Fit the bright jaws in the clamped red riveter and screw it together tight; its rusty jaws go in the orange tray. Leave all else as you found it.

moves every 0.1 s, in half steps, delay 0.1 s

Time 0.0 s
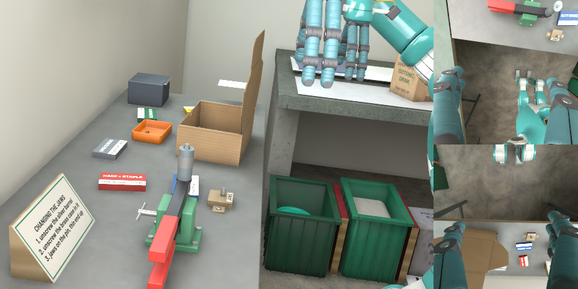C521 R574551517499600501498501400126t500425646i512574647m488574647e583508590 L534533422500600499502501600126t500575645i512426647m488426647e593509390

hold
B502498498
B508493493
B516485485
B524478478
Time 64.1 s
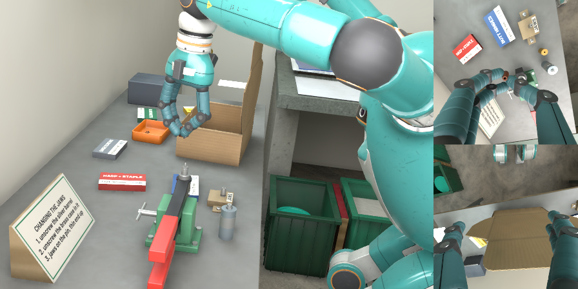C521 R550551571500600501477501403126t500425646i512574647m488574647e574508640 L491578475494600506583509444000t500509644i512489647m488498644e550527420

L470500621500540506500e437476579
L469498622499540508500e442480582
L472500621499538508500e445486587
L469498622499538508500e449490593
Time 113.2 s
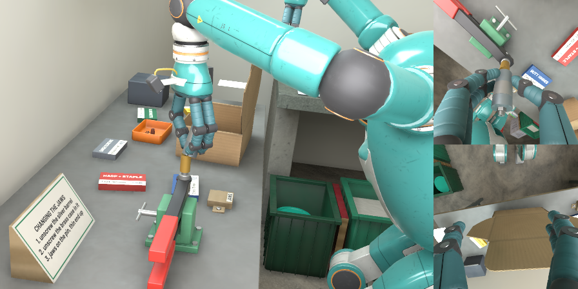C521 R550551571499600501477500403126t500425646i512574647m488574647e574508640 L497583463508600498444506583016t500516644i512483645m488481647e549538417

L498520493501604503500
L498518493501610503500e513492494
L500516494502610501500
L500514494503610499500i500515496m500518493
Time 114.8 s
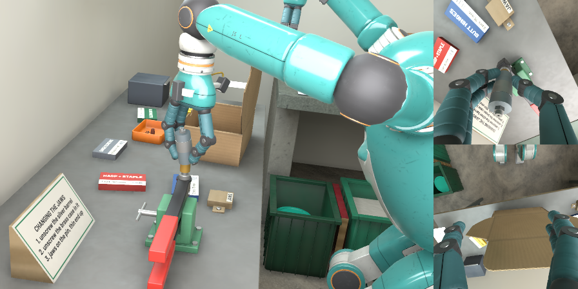C521 R550551571499600501477501403126t500425646i512574647m488574647e574508640 L496586461500600500561500421016t500516645i512484646m488482647e554538414

L494502498500610500500i500516493m500516494
L496502501500610500500
L496502501500610500500
L496500501500610500500
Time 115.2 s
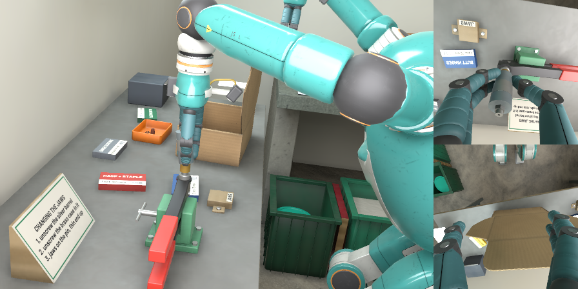C521 R550551571499600501477501403126t500425646i512574647m488574647e574508640 L496586460500600500487500401016t500516645i512484646m488482647e554538414

L496500501500612500500
L497500503500612500500
L497500503499610502500e499494502
L497502503500610500500t500482492m500515495
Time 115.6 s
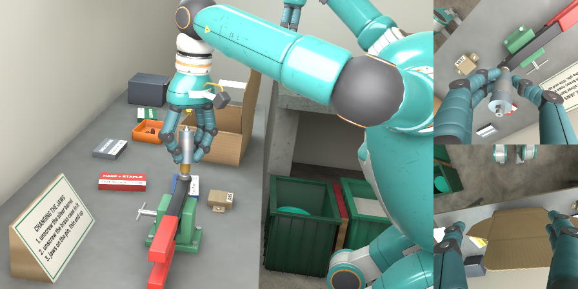C521 R550551571499600501477501403126t500425646i512574647m488574647e574508640 L495586460500600500419500441016t500516645i512484646m488482647e553539414

L499500504500610500500
L499500504500604500500
L499500504500574500500
L501502503498544499500
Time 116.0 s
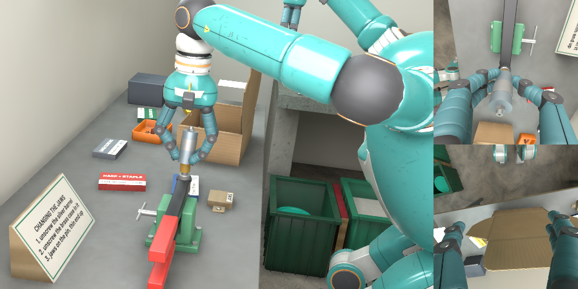C521 R550551571500600501477501403126t500425646i512574647m488574647e574508640 L495586461500600500401500515016t500516645i512484646m488482647e553539414

L501500503499528502500
L499500502500524500500
L499500502500522500500
L501502503498522499500
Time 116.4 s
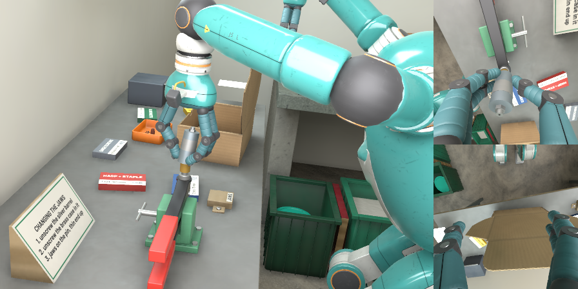C521 R550551571500600501477501403126t500425646i512574647m488574647e574508640 L495586461500600500409500541016t500516645i512484646m488482647e553539415

L502502501500524500500i500517492
L499500502500524500500
L501500503498522499500e494522498
L501500503498516499500
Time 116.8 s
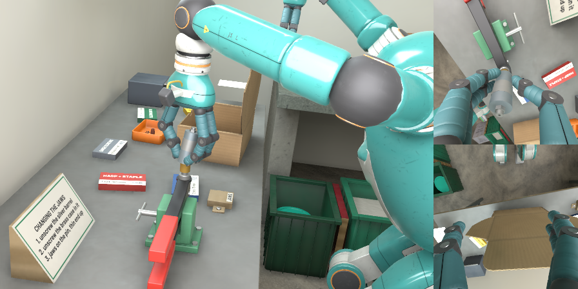C521 R550551571500600501477501403126t500425646i512574647m488574647e574508640 L495586461500600500417500556016t500516645i512484646m488482647e553539415

Le496516499
hold
hold
L495496509501502498500e479538508
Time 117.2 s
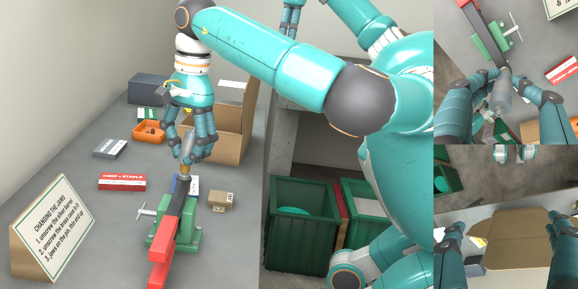C521 R550551571500600501477501403126t500425646i512574647m488574647e574508640 L495586461500600500421500561016t500516645i512485646m488482647e552542415

Re500500500 L495498509504502493500e462584515
Re500500500 L500502500510498488500e468592515
L503502499509496490500
L502502501505498491500
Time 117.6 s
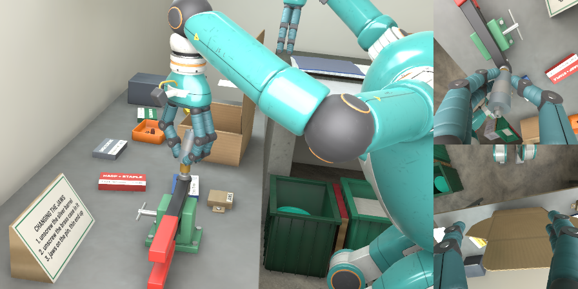C521 R550551570500600501477501403126t500425646i512574647m488574647e574508640 L495586461505600503422502562016t500515644i512484646m488481647e547555417

L503502503504498495500
L503502505503498497500
hold
hold
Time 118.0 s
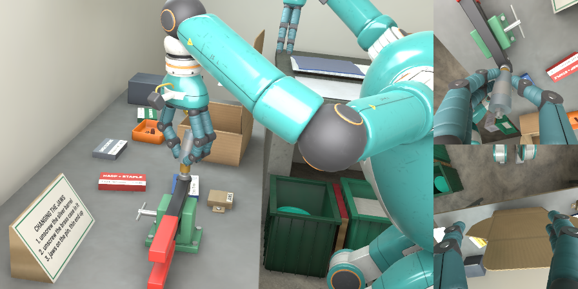C521 R550551571500600501477501403126t500425646i512574647m488574647e574508640 L495586461509599507421503561016t500516645i512484646m488481647e546557417

L503506503
L503508503
L503510505e506496496
L503512505499498497500i500518492m500515495e506492496
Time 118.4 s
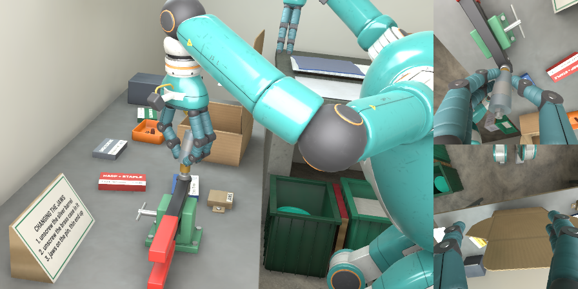C521 R550551571500600501477501403126t500425646i512574647m488574647e574508640 L495586461509599507421503561016t500516645i512484646m488481647e546557417

L503512505
hold
hold
hold
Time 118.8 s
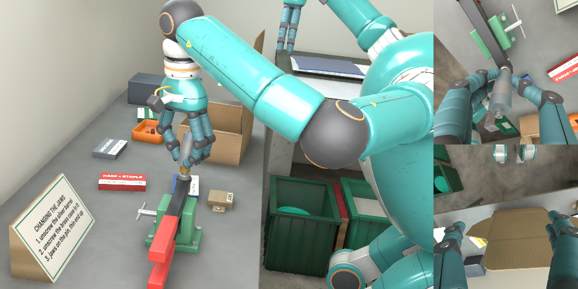C521 R550551571499600501477501403126t500425646i512574647m488574647e574508640 L495587461509599506420504560016t500516645i512484645m488481647e546556417

L503512505
L503518505
L503520505
L504518506500498500500m500514496
L503516505
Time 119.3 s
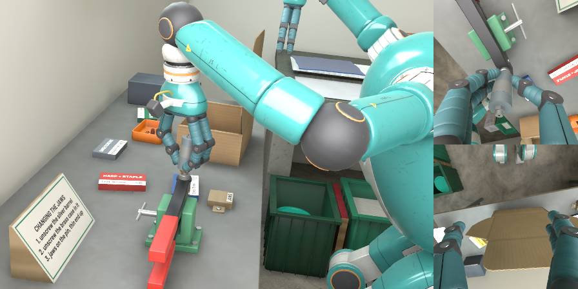C521 R550551571500600501477501403126t500425646i512574647m488574647e574508640 L495590461510599506420504561016t500516645i512484646m488481647e546556417

L503516505
L503516503
L501514503
hold
